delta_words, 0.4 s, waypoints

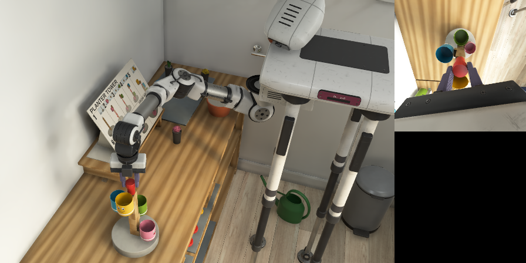R -185 1072 961, 0 100 0, 100 0 1, 33. Base. Camera 2164, 2 66 75, 100 -4 0

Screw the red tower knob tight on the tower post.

R down 1 ccw 4 open 10 B500500500
